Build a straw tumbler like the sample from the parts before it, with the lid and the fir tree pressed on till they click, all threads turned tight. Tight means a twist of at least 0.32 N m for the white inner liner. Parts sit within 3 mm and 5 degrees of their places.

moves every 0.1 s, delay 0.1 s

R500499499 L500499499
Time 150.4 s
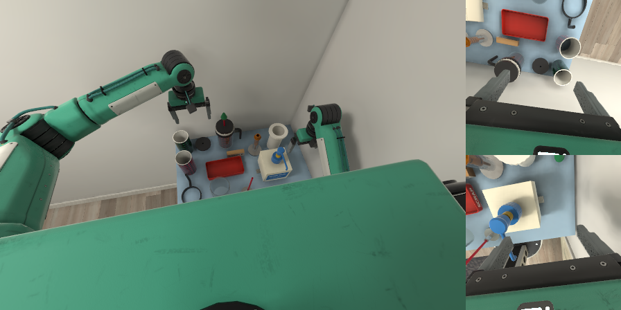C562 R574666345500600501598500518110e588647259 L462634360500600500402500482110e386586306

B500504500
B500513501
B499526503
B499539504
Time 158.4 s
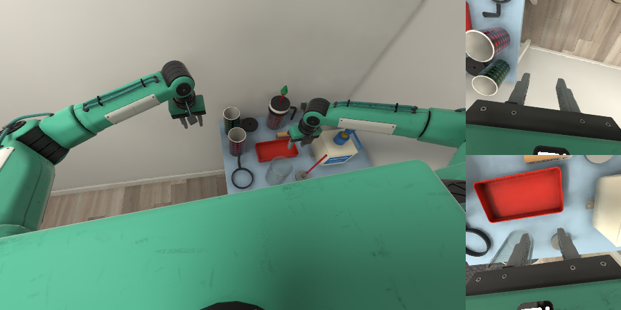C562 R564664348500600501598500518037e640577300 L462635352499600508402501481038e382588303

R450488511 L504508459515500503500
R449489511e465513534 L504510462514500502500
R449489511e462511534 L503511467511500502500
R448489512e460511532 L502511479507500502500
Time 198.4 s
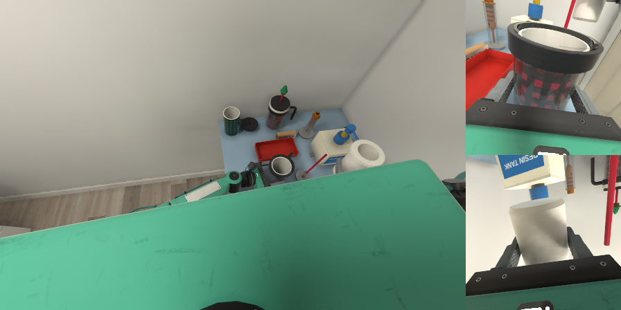C562 R606651318519509598402499519071e652574277 L551681325595518527528500404089e424645261

R496546497504484499500e490531503
R496543511502489499500
R497538521501494499500
R496534525
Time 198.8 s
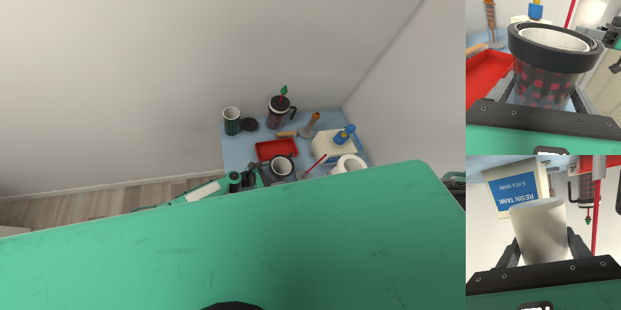C562 R604668320502504600400500502071e648584279 L550681325595518527528500404089e423645261

R497527520499499500500
R498520512
R500510504
hold
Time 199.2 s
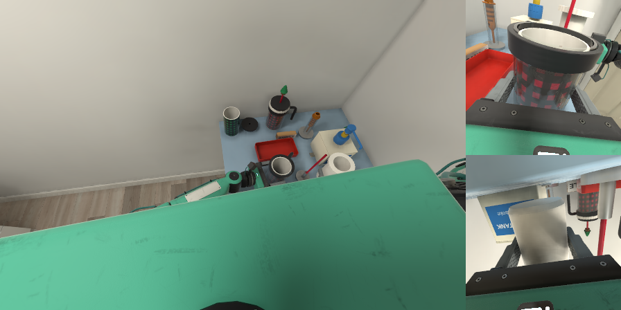C562 R604679327500504600400500500071e643593282 L551681325595518527528500404089e424645261

hold
hold
R499499499
R499501499
R499503499
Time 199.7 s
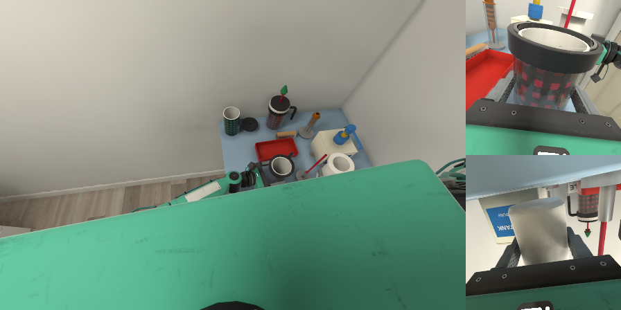C562 R604680327500505600400500500071e643594282 L551681325595518527528500404089e424645261

R500504499
R500504499500500499500
R499504499
R499504499
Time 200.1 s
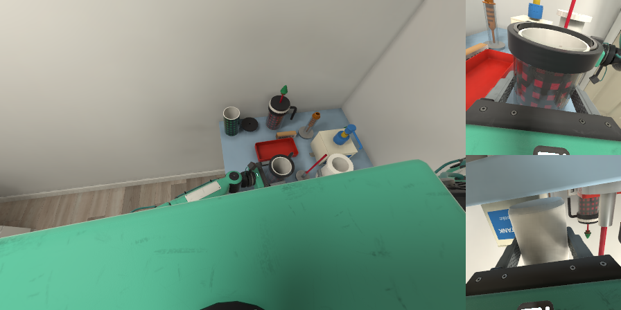C562 R604682327500505600400501500071e642596282 L551681325595518527528500404089e424645261

R499503499
R499503499
R499503499
R499502499
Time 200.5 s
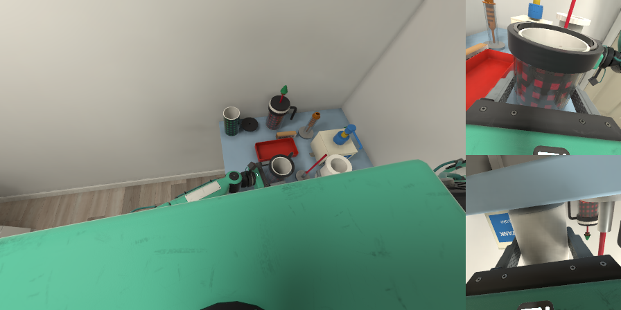C562 R604684327500505600400501500071e641597283 L551681325595518527528500404089e424645261

R499499499
hold
hold
hold
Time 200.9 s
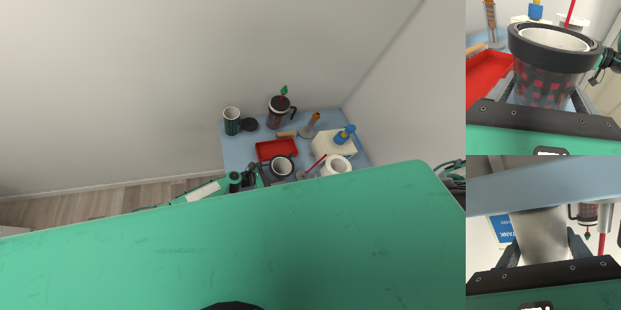C562 R604684327500505600400501500071e641597283 L551681325595518527528500404089e424645261

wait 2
R500499498500500500539
hold
R499498498
R499498496
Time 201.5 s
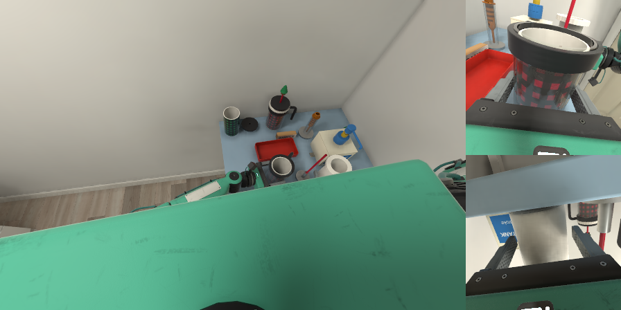C562 R604684327500505600400501500105e641597282 L551681325595518527527500404089e424645261

R499498489
R500498480
R499494471
R499489465499501500500
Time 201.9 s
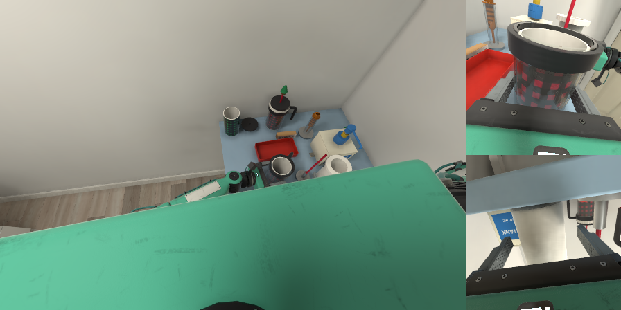C562 R604684323500505600400501500110e641597281 L551681325595518527527500404089e424645261

R498478468498502500500
R496467473496503500500
R495459475495504500500
R495455476494504500500
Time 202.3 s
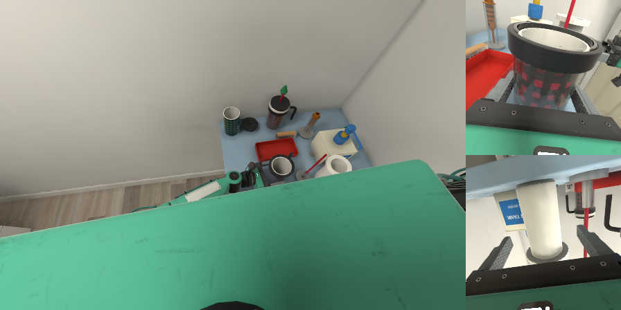C562 R603675310503509600400501503110e645592277 L551681325595518527528500404089e424645261

R497454487491503500500
R500457501487501500500
R503465520484499501500
R506474533482499501500
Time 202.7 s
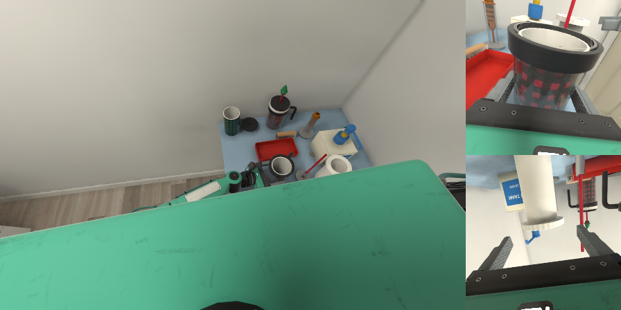C562 R602657305507523597400501507110e653573273 L551681325595518527528500404089e424645261

R512481539481505503500
R516485537482513504500
R518489529486522505500
R518493520489527505500
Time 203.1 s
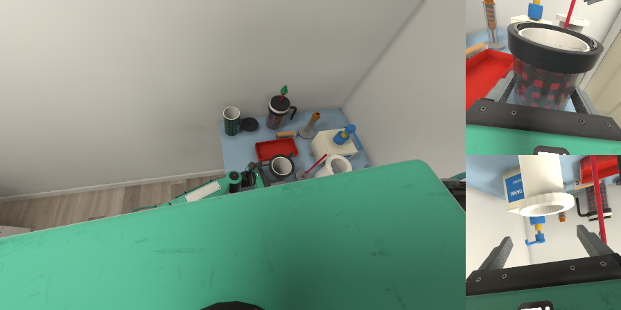C562 R608648322516551585402499519110e657548265 L551681325595518527527500404089e424645261

R518496514491529505500
R516498510491530505500
R512500506488529507500
R507501502485526510500
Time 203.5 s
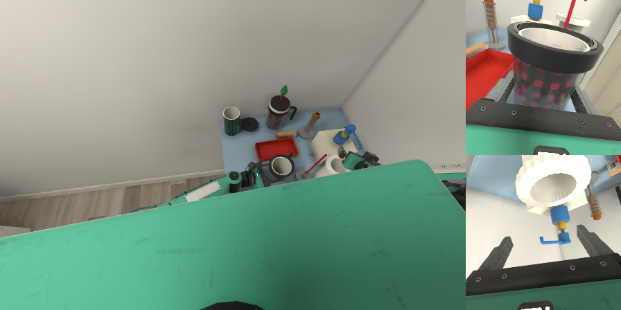C562 R615647328543564563419498558110e657551267 L551681325595518527528500404089e424645261

R499504498483521514500
R492506494481515518500
R485507490480509522500
R481507488480505524500
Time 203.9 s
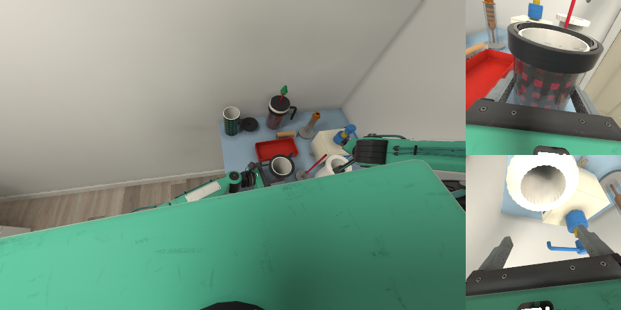C562 R615648328542583535436500577110e657550267 L551681325595518527528500404089e424645261

R478507487481502524500e502496492
R478506487482500523500
R482504490487500518500
R488502492491500512500
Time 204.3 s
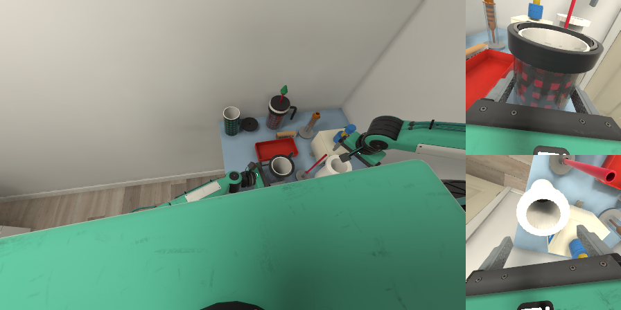C562 R607651324512599509439500579110e657548264 L551681325595518527528500404089e424645261

R493500495495500507500
hold
hold
hold
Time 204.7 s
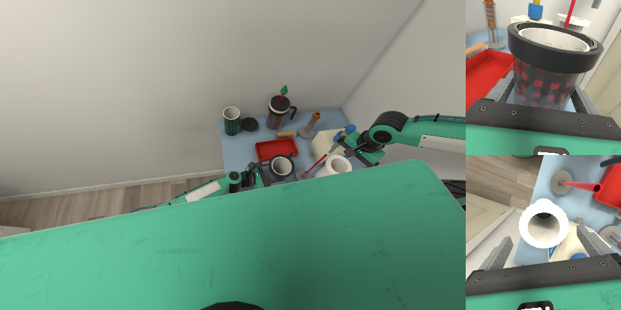C562 R604652322500600500439500579110e657547264 L551681325595518527527500404089e424645261

hold
R500500498
hold
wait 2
R499504499
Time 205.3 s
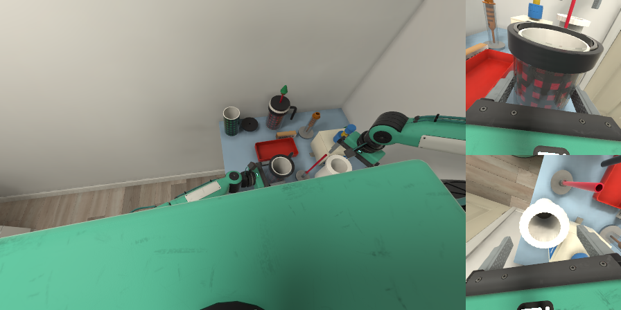C562 R604652322500600500439500579110e657547264 L551681325595518527528500404089e424645261

R499511499
R499517500500500499500
R499519500
R499516499
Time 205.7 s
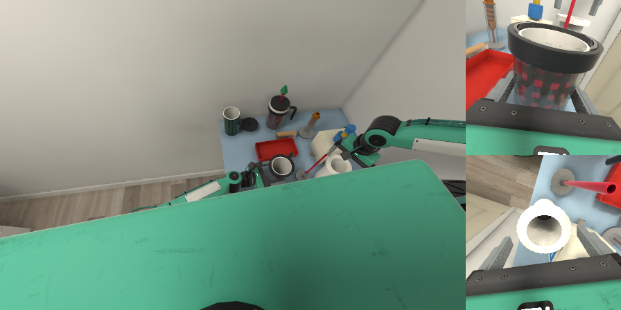C562 R604658322500600500439500579110e657549266 L551681325595518527528500404089e424645261

R499511499
R499505498
hold
R500499499
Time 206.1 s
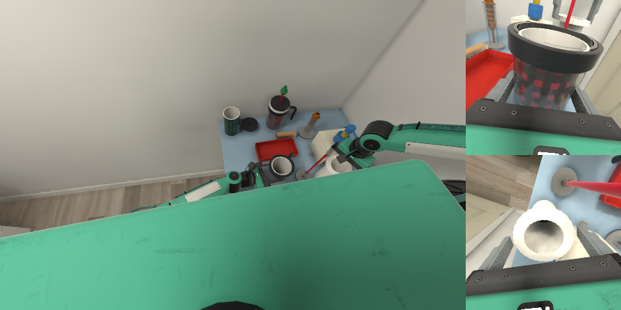C562 R604662322500600500439500579110e656552269 L551681325595518527528500404089e423645261

hold
R499499499500500500460
R499499499500500500460
R499499499500500500460
R499499499500500500490
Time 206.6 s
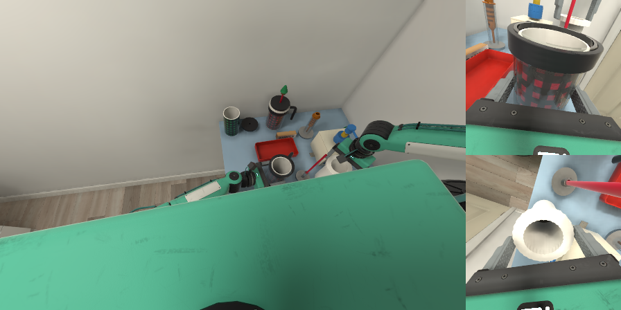C562 R604662322500600500439500579099e656552269 L551681325595518527528500404089e424645261

R499499499501500500490
R499499499501500500490
hold
R499499499500500500500
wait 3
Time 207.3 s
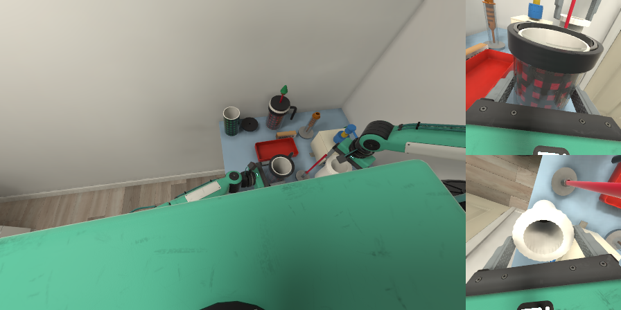C562 R604662322500600500439500579099e656552269 L551681325595518527528500404089e424645261

R499489498
R499476498
R499461497500497500500
R498451495499493500500
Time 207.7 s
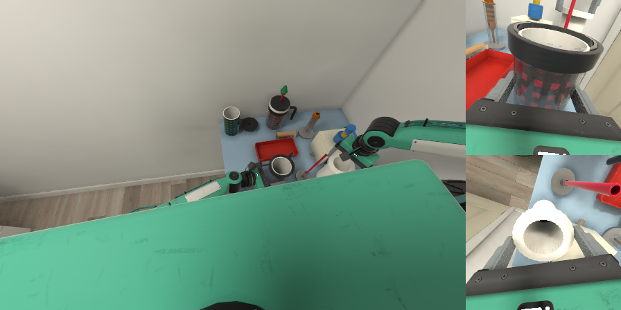C562 R604654322500600500438500578099e657548264 L551681325595518527527500404089e423645261

R497445495499485500500
R495444495498478500500e501488478
R492443495498472499500
R490444495497469499500
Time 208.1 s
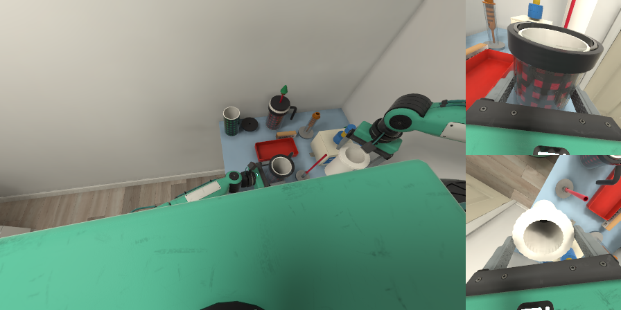C562 R603633320501600498421502561099e657542257 L551681325595518527527500404089e424645261

R487445495496467500500
R484446496496466501500
R478448497496465501500
R472452499496465501500
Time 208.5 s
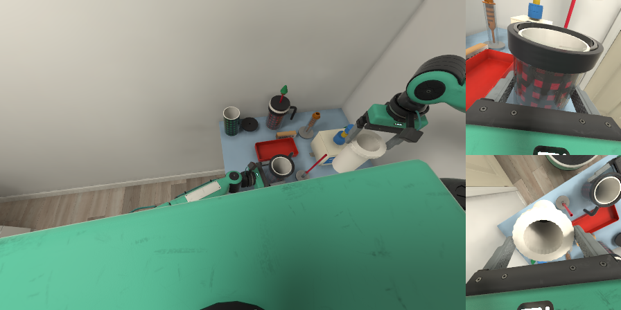C562 R597610318503600495401504517099e658541253 L551681325595518527527500404089e424645261

R462460501496466501500
R454470504496468502500
R448486506496471502500
R445502508497475502500e475531574
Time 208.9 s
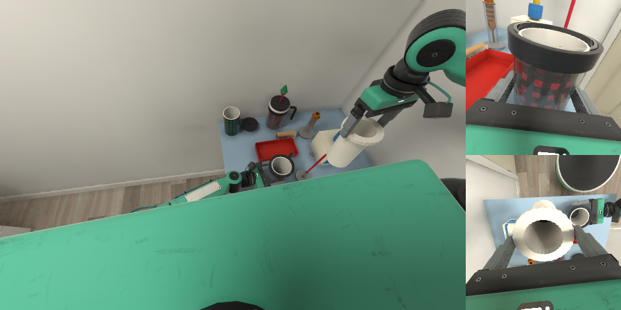C562 R581595320505599491405502469099e656549270 L551681325595518527528500404089e424645261

R447516509498484501500e471529567
R451525509499493500500e471529556
R455532507e471529546
R459536507
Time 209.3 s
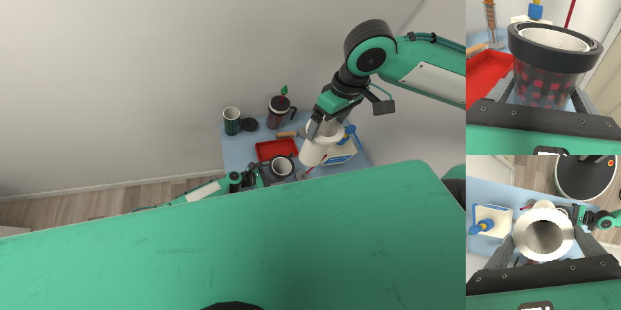C562 R558605324507599489413500450099e642566303 L551681325595518527528500404089e424645260

R464538507
R471537506
R481529502
R491519500
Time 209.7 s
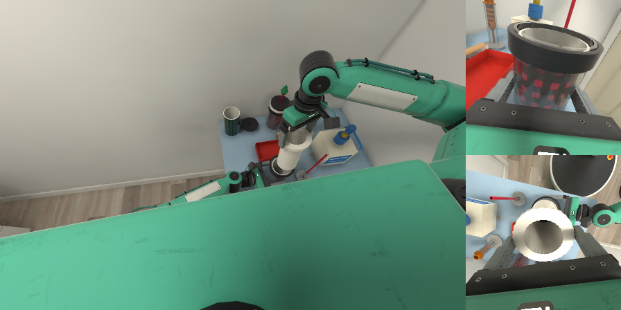C562 R547619327506599489413500450099e634574311 L551681324595518527527500404089e424645261

R497509499
hold
hold
hold
hold
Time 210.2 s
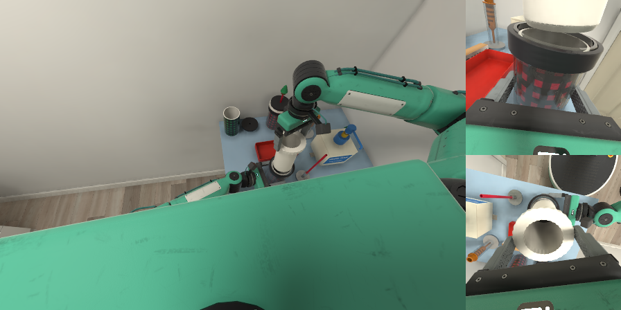C562 R545623327506599490413500450099e632577312 L551681325595518527528500404089e424645261

R499499498
R500501498
R500503498501500500500
R500505498
R500505497
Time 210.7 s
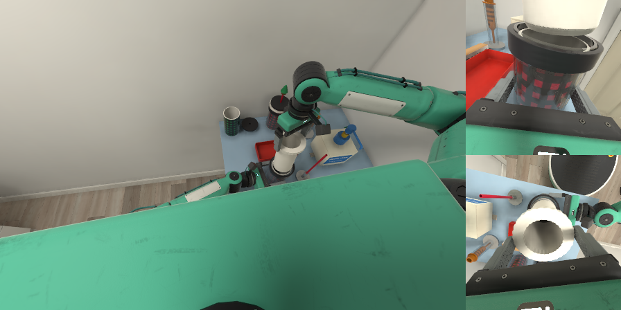C562 R546624327506599490413500450099e632577312 L551681324595518527528500404089e424645261

R500505498501500499500
R500504498
R500504498
R499503499
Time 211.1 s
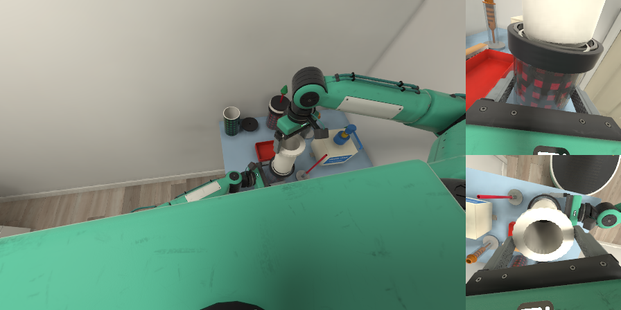C562 R546626327507599491413501450099e632578311 L551681324595518527528500404089e424645261

R498501501
R497501502
R498501500
R499502498
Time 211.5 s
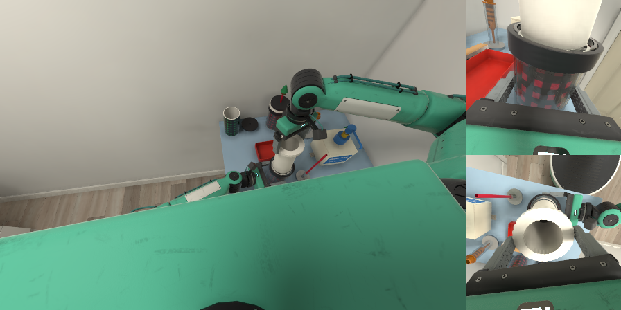C562 R546628327507599491413501450099e632579311 L551681325595518527528500404089e424645261

R500503497501500500500
R500504497
hold
hold
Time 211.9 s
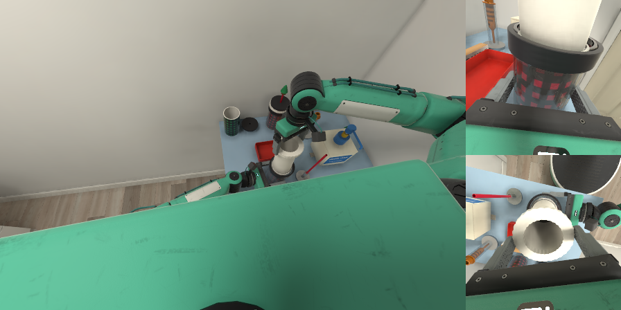C562 R546629327507599492413502450099e632579311 L551681325595518527528500404089e424645261

hold
R501501496503500502500
R503505493505499503500
R505513490506499504500
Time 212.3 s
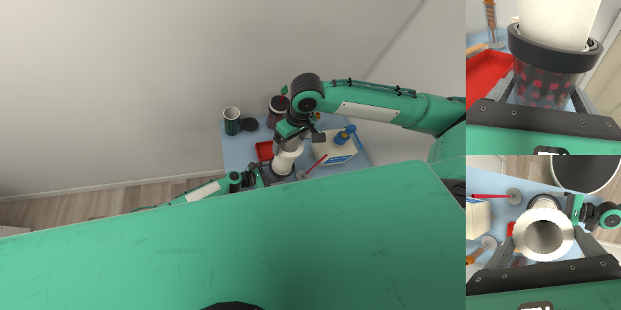C562 R546630326506600493413502450099e633579310 L551681324595518527528500404089e424645261

R504521490506500504500
R502530493
R500537497502500501500
R499540499
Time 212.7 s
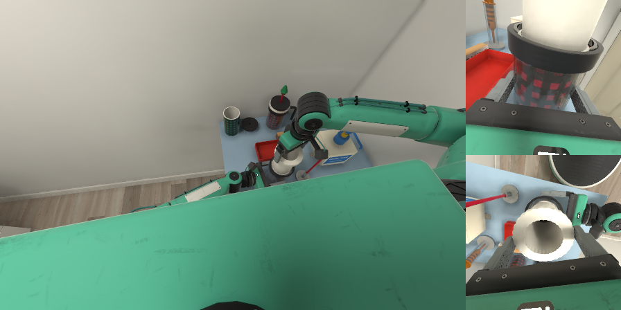C562 R548641324501600501413501450099e637582303 L551681325595518527528500404089e424645261

R499538499
R500529499
R499519498
R499511498
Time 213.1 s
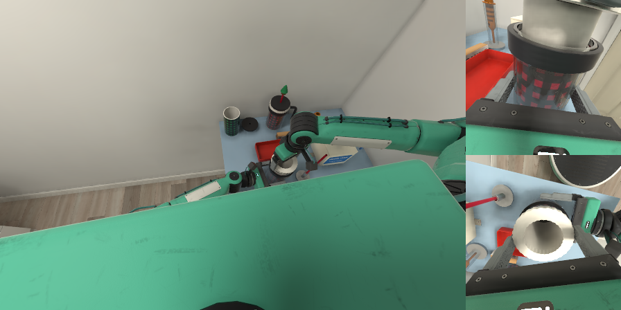C562 R548655324500600501413501450099e637586301 L551681325595518527528500404089e424645261

R499506498
R500504499
R500503499
R499501499
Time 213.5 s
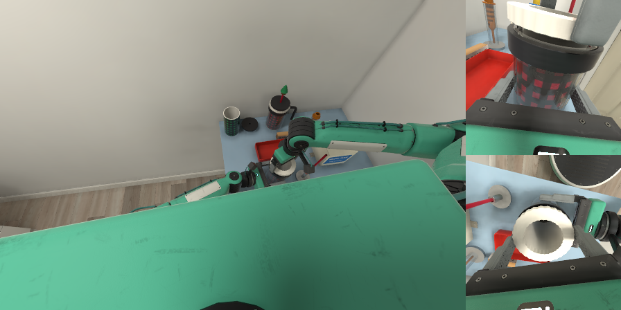C562 R548659323500600501413501450099e636588301 L551681325595518527528500404089e424645261

hold
hold
R500501499500502500500
R500500499500511500500
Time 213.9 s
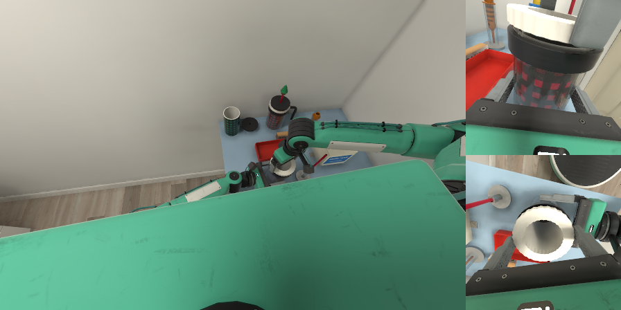C562 R548659324500600502413501450099e636588301 L551681325595518527528500404089e424645261

R500500499500523500500
R500500499500536499500
R500500499500544499500
R500500498500548499500
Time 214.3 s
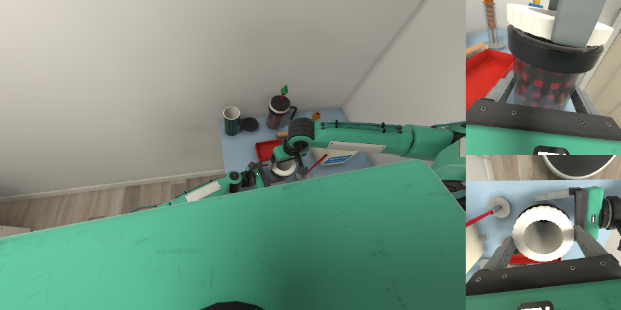C562 R548659324501600501401501486099e636590300 L551681325595518527527500404089e424645261

R500500498500548499500
R499500498500548499500
R499500498500548499500
R499500498500548499500
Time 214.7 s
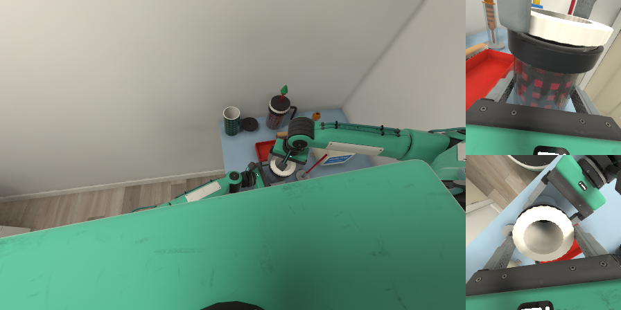C562 R548659323501600500411501546099e636593298 L551681325595518527527500404089e424645261

R499500498500548499500
R499500498500548499500
R499500498500547500500
R499500498500548500500
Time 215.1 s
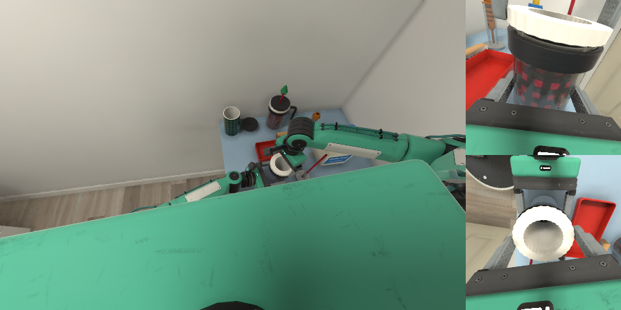C562 R548659323501600500462501592099e635597295 L551681324595518527527500404089e424645261

R499500499500548500500
R499500499500547500500
R499500499500548500500
R499500498500548500500
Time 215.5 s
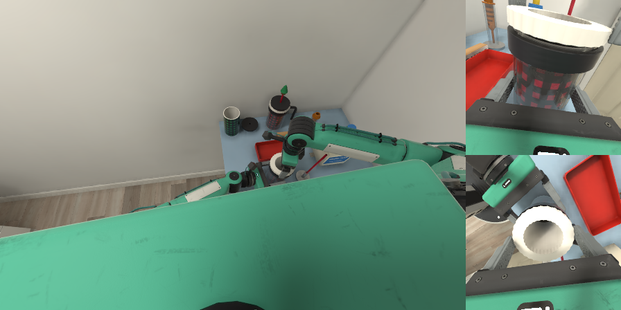C562 R548659323500600499531501595099e635601292 L551681325595518527527500404089e424645261

R498500498500548500500
R498500499500547500500
R499500499500547500500
R499500499500547500500
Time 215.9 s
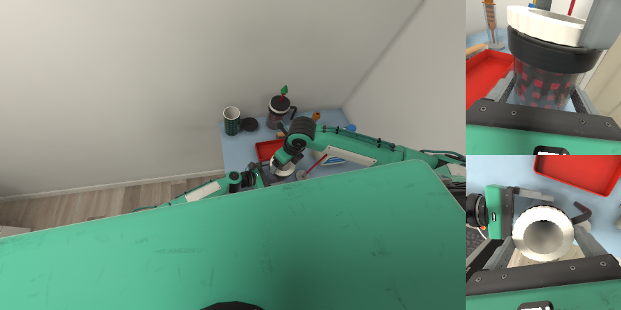C562 R547659323499600499585501552099e633605288 L551681325595517527527500404089e424645261

R499500499500548500500
R499500499500548500500
R499501499500547500500
R499500499500547499500
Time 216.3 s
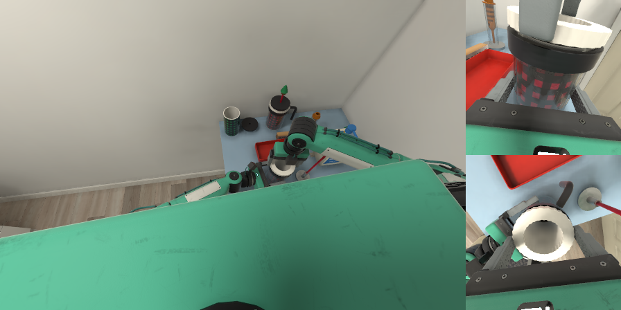C562 R547660324498600500597502476099e631613281 L551681325595518527527500404089e424645261

R499500499500547499500
R499500499500548499500
R499500499500547499500
R499500499500548500500
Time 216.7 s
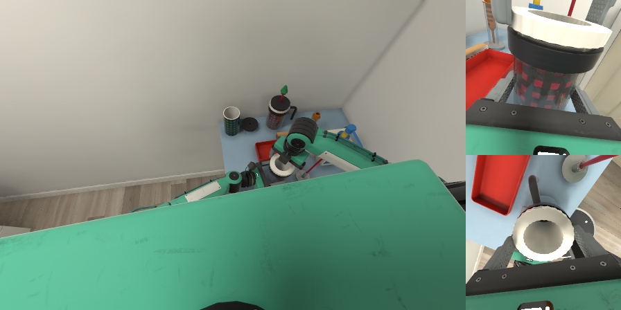C562 R547660324498600501559502420099e626621275 L551681325595517527527499404089e424645261

R499501499500547500500
R499500499500547499500
R499500499500543499500
R499500499500527500500
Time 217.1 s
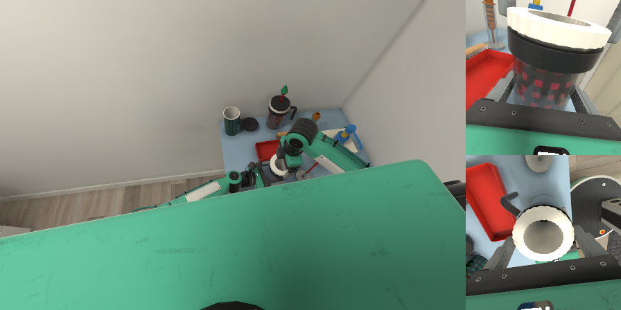C562 R548660324499600502503502400099e620628269 L551681325595517527527500404089e424645261

hold
R499500499500501500500
hold
R499499499
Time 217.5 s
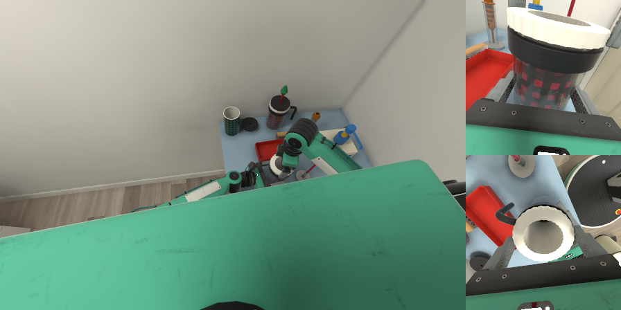C562 R548660324499600502479502402099e616632266 L551681325595518527527500404089e424645261

hold
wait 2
R499499499500499500511
R499500499500497500500
R499500499500496500500
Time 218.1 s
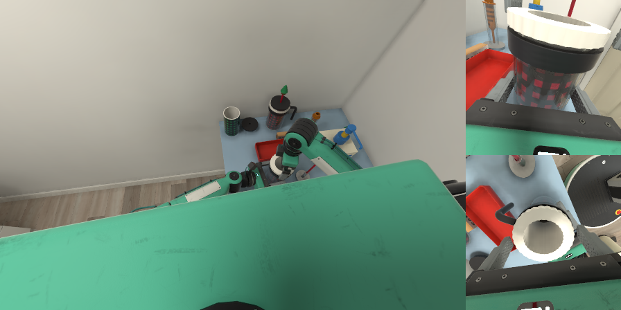C562 R548660324499600502481502402110e617631266 L551681325595518527528500404089e424645261

R499499499500493500500
R500499499500484500500
R500499499500472500500
R499499499500460500500
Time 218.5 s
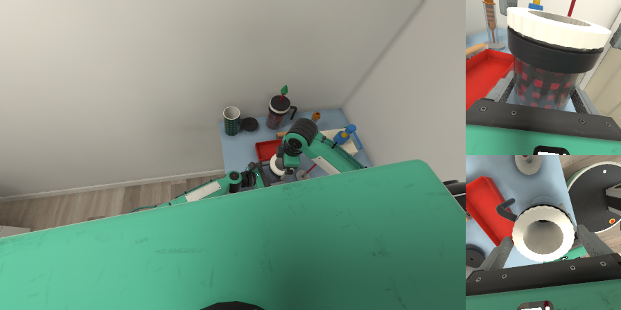C562 R548660324499600502498502400110e618630267 L551681325595518527528500404089e424645261

R499499499500451501500
R500499499499448501500
R500499499499447500500
R499499499500447500500
